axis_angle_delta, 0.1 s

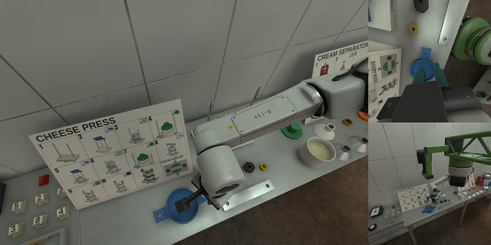R 587 65 112, 1 0 -100, -93 -38 -1, 26. Base. Camera 508 169 668, 52 -20 -83, -36 -93 0

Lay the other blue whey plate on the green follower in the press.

position: -2.2 4.2 -1.3; rotation: 0.00 0.00 -1.00 6.5
base: 0.0 0.0 0.0
